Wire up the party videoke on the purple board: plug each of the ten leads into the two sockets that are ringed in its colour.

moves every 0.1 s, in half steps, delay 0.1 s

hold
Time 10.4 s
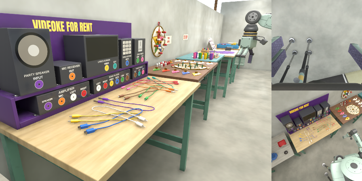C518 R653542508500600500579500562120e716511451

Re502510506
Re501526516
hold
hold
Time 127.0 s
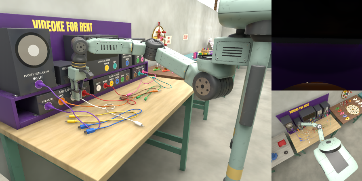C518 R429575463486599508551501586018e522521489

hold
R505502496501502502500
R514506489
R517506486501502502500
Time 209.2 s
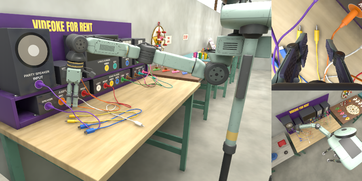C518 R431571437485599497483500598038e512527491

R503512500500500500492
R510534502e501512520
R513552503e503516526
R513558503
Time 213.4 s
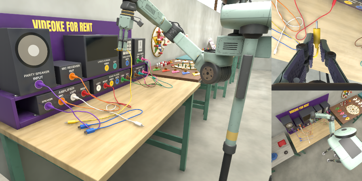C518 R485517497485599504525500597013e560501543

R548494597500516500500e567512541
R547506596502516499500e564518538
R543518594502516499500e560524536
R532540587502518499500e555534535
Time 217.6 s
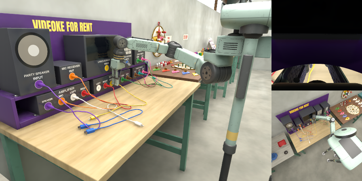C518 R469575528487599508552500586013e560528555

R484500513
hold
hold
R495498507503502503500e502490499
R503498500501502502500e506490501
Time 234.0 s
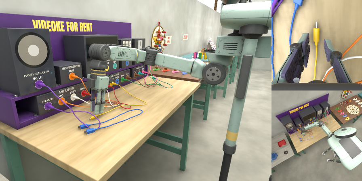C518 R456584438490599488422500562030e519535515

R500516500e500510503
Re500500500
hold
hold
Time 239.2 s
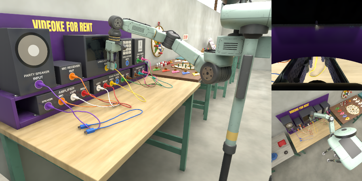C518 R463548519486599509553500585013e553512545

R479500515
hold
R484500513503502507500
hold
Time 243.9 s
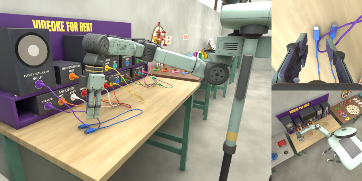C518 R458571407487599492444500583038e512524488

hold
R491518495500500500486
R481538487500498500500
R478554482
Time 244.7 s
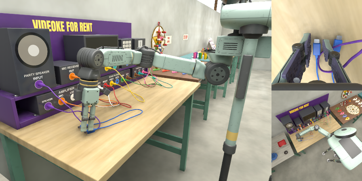C518 R453584403488599492444500583024e510531484

R501506502
R507500505
R513500510
R517500512
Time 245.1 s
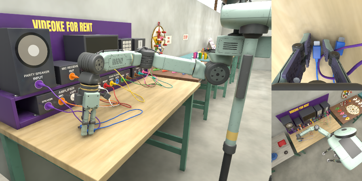C518 R454586404487599491444500583024e510531486

R519500513
R517500512
R517500512500498500500
R517500512
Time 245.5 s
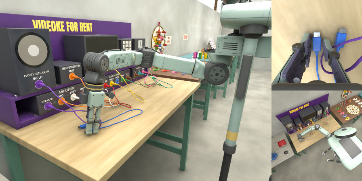C518 R457586406487599491444500583024e511531489

R516502510
R509504508
hold
hold
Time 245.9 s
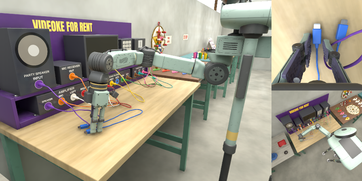C518 R460586408487599491443500582024e512531493

R500502500500500500476
hold
hold
hold
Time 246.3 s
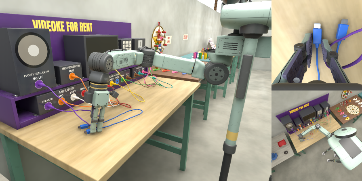C518 R461587408487599491443500582017e512531493

hold
hold
hold
hold
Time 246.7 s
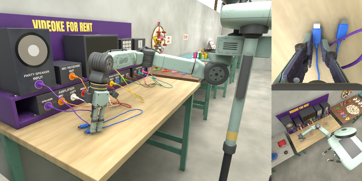C518 R461587408487599491443500582016e512531493

R503496500
R516468500e505476503
R530434502e512458511
R544414513500502500500e517452525
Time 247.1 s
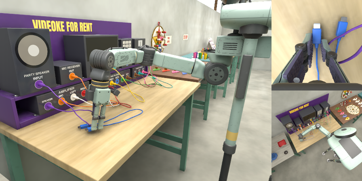C518 R463582408487599491443500582016e512530494

R551412531500506497500e522454536
R550416549500510497500e529452548
R546422563500514500500
R542430577500518500500
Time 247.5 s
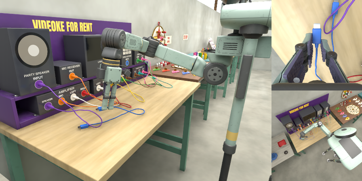C518 R474562418485599492449500586016e519517505

R538440588500520497500
R533450594500522497500e548472572
R528456601502524499500e555472574
R526460605502526499500e559480573
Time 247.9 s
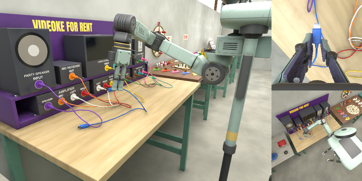C518 R481550437484599494463500593016e529511520

R525466606500526497500e561488572
R521472609499528498500e564492569
R521476609500528500500e566496565
R520480610502528499500e566498559
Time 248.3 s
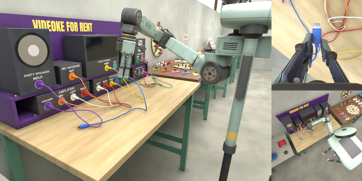C518 R486544460483599496482501598016e543509535

R518482611502526499500e567502557
R517486613502528499500e569506553
R517488610500528500500e569506547
R517492610500528500500e568508543
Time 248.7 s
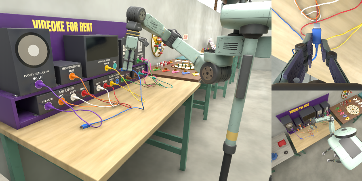C518 R490541484483599500502501600016e558510547

R517492613502528499500e567508538
R515496614502526499500e563512534
R514498610503526500500e562512529
R516500611501526502500e560514526
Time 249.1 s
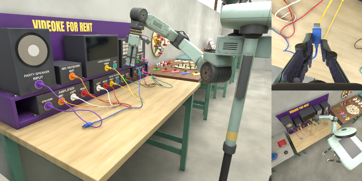C518 R494540508484599503522500597016e572513555

R516502611500524500500e556514521
R515504614500524500500e554514518
R516506611503524500500e548512515
R514508610503522500500e544512513
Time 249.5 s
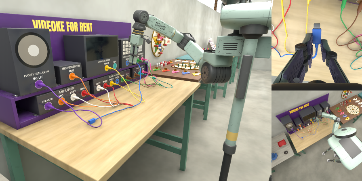C518 R497540532484599506539501592016e584516559

R513512608502520499500e537514511
R510518608500518500500e541502506
R508522605501514502500e537490501
R497524585e520498502
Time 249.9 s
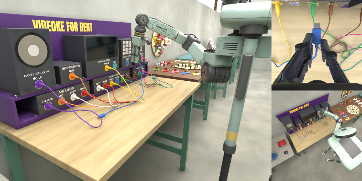C518 R499544555485599508551501586016e592517560

R485526558503502500500e500510503
R488520530
hold
R499498498
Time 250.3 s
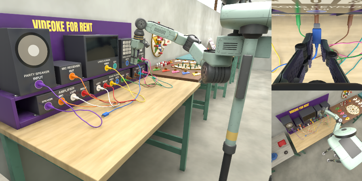C518 R498548563486599509552500585016e591519561

hold
R496500501
R488500504498498501500
R481498508500498503500
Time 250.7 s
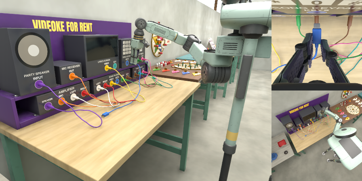C518 R497548563485598509551500586016e591519561

R480500511501498502500
R485500510
R489500506
R491500505
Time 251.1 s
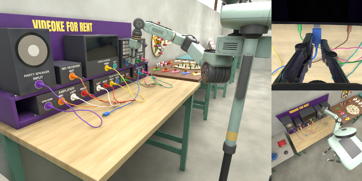C518 R493547565484598509551500586016e588519561

R494500505
R492500506
hold
hold
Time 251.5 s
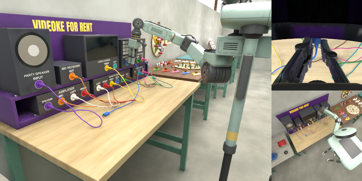C518 R493547565485599508551500586016e587519560

R489500506
R488500507
R486500509
hold
hold
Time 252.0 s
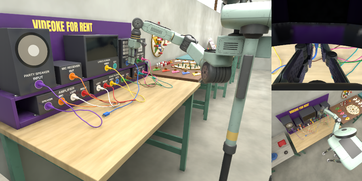C518 R493547565486599508550500586016e586519560

R500502500
R512502493e528498503
R523500487e534498503
R527498486e528498503
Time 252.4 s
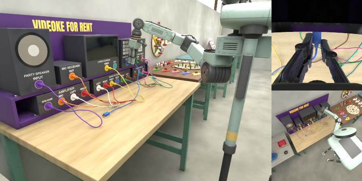C518 R494548565484598509551500586016e588519561

R518500490
hold
hold
hold
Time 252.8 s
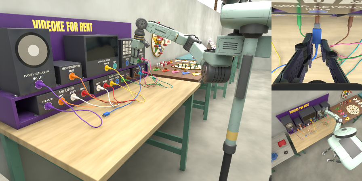C518 R498548563484598509551500586016e592519561

R489500506
R479500512501498502500
R479502512
R486500509
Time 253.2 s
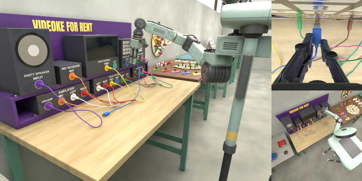C518 R495548564484598509550500587016e590519561

R491500508
R491500505
R493500503
R493500503
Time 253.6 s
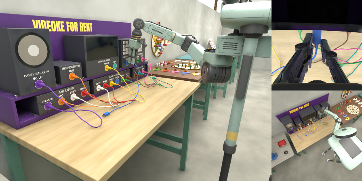C518 R493548565484598509550500586016e587519561

hold
hold
R489500506
R488500507
hold
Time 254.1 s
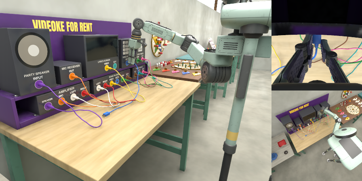C518 R493547565485598509550500587016e587519561

hold
hold
R493502503
R498502501
hold
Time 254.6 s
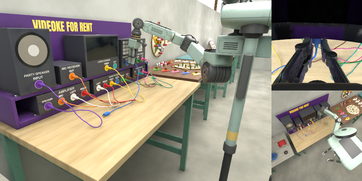C518 R493547565485598509550500587016e587519561

R498500501
hold
hold
hold
R497500503
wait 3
R495500504
R497502503
R496500501
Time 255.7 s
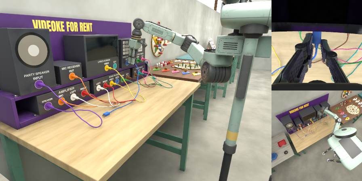C518 R493548565484598509550500587016e587519561

hold
R495498504
hold
R497500503
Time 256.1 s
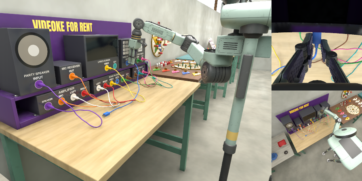C518 R493548565484598509550500587016e587519561

R498500504
hold
R497502505
hold
R497504505
R497504503
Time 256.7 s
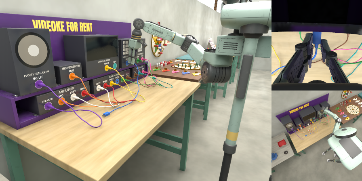C518 R493548565484598509550500587016e588520561

hold
R496504501
R494502499
hold
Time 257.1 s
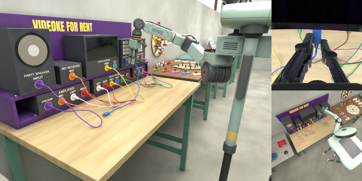C518 R493548565484598510550500587016e588520561

R496498501
R497498503
hold
R494498502
